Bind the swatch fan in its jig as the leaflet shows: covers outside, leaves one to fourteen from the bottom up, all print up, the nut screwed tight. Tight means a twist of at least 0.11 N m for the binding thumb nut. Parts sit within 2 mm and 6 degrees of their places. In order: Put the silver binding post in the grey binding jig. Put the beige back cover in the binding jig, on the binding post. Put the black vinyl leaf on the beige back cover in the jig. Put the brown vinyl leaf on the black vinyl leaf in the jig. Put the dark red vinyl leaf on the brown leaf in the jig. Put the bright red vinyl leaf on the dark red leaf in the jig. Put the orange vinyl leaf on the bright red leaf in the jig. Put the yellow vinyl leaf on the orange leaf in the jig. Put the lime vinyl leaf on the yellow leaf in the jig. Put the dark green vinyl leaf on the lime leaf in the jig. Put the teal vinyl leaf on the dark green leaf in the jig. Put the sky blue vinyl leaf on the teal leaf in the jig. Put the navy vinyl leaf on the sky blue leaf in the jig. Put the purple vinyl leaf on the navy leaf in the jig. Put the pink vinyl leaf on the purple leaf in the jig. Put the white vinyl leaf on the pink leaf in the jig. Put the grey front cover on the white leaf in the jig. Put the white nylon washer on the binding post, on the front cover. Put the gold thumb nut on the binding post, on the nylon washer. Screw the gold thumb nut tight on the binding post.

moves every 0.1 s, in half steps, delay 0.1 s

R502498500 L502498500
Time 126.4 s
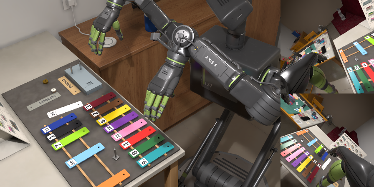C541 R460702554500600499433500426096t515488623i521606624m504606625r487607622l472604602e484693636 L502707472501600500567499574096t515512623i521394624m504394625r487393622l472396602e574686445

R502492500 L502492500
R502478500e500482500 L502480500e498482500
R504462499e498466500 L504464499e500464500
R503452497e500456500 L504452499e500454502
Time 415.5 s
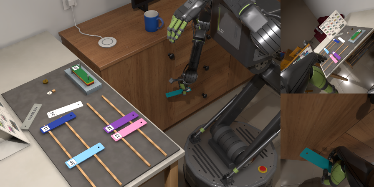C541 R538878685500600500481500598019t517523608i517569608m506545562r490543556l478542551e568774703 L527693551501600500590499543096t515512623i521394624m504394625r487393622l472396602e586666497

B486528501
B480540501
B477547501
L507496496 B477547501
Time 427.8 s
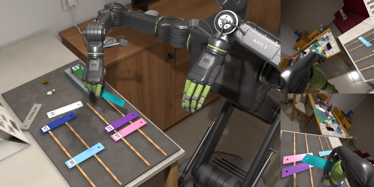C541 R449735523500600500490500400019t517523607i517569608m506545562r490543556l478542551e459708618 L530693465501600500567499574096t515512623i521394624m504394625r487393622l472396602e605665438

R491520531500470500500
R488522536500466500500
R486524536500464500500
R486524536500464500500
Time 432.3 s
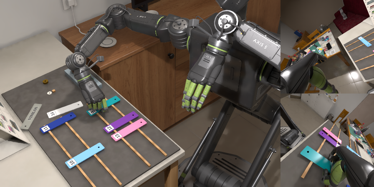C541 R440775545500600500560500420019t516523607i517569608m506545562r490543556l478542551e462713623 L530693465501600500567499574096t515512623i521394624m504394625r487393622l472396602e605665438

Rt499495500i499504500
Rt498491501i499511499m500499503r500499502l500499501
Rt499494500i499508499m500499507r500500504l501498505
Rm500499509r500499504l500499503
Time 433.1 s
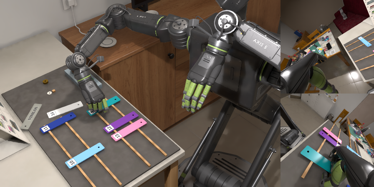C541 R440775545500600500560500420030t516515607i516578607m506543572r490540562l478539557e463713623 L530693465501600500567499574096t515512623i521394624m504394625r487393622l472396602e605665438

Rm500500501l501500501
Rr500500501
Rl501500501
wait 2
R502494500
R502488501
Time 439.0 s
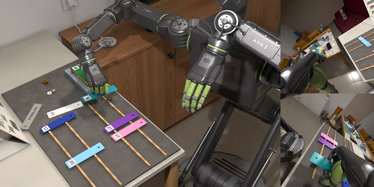C541 R444758556500600500543500410019t517523607i517569608m506545563r490542556l478542551e475709637 L530693465500600500567499574096t515512623i521394624m504394625r487393622l472396602e605666439

R480476534500536500500
R480492534500536502500
R481498532500536502500
R481498532500536500500
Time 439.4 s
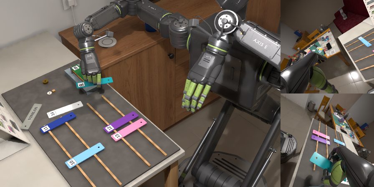C541 R439754564500600500516500401019t517523607i517569608m506545563r490542556l478542551e482707643 L530693465501600500567499574096t515512623i521394624m504394625r487393622l472396602e605665438

R482498533500538500500
R480498534500538502500
R480498534500536502500
R481496532500536502500
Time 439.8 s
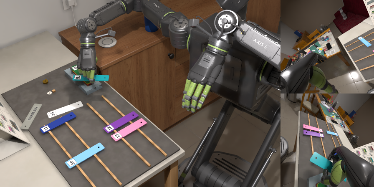C541 R434754571500600500488500401019t517523607i517569608m506545563r490542556l478542551e489705647 L530693465500600500567499574096t515512623i521394624m504394625r487393622l472396602e605665438

R481496532500536500500
R480498534500536500500
R480498534500536502500
R481498532500536502500
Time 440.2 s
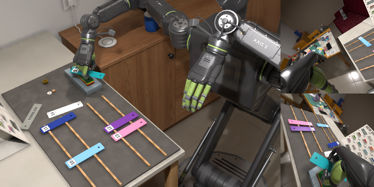C541 R429754579500600499461499408019t517523607i517569608m506545563r490542556l478542551e494703650 L530693465500600500567499574096t515512623i521394624m504394625r487393622l472396602e605665438

R481498532502536500500e518492508
R479498532500536500500e516494506
R479496532500538502500e516488504
R481498532500536502500e513486503
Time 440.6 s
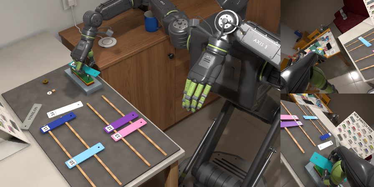C541 R425754586500600499438500422019t517523607i517569608m506545563r490542556l478542551e498700651 L530693465500600500567499574096t515512623i521394624m504394625r487393622l472396602e605666438

R483502529500532502500
R485504524500528502500
R492508517502518500500
R496508507502508500500
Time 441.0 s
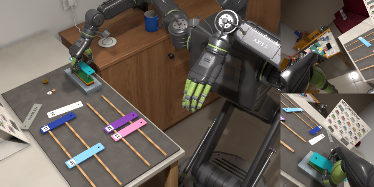C541 R421755592500600499422499437019t517523607i517569608m506545563r490542556l478542551e500698652 L530693465500600500567499574096t515512623i521394624m504394625r487393622l472396602e605665438

R499504502500504500500
hold
hold
hold
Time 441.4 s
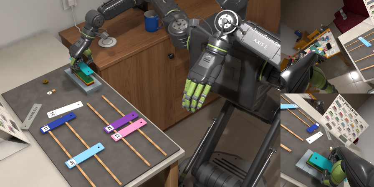C541 R421756593500600500420500440019t517523607i517569608m506545563r490542556l478542551e500698652 L530693465500600500567499574096t515512623i521394624m504394625r487393622l472396602e605666438

hold
hold
R499498496
hold
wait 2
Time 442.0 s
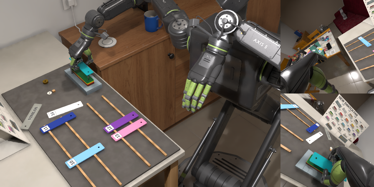C541 R420756593500600500420500440019t517523607i517569608m506545563r490542556l478542551e500698651 L530693465500600500567499574096t515512623i521394624m504394625r487393622l472396602e605666438

Re500510502
Re499524502
Re499538504
Re499542504
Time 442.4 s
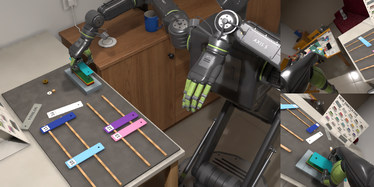C541 R420756593500600500420500440019t517523607i517569608m506545563r490542556l478542551e500703652 L530693465500600500567499574096t515512623i521394624m504394625r487393622l472396602e605665438

Re499540502
Re498536500
R501496498e498534499 Le499504502
Re498520499
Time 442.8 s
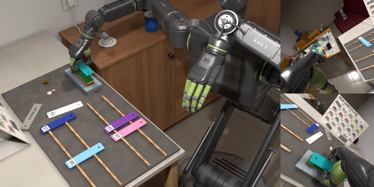C541 R420756593500600499420500440019t517523607i517569608m506545563r490542556l478542551e500711653 L530693465501600500567499574096t515512623i521394624m504394625r487393622l472396602e605666438

hold
hold
hold
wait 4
R499502496502502500500
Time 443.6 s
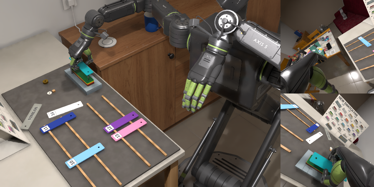C541 R420756593500600500420500440019t517523607i517569608m506545563r490542556l478542551e499712652 L530693465500600500567499574096t515512623i521394624m504394625r487393622l472396602e605665438

R496504493502504500500
R499506494500504500500
R501506498
R502508500
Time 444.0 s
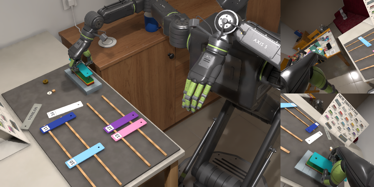C541 R420758592500600500419500442019t517523607i517569608m506545563r490542556l478542551e499711652 L530693465500600500567499574096t515512623i521394624m504394625r487393622l472396602e605665438

R502510500t499505498r500501500
R502506500
hold
R501498498
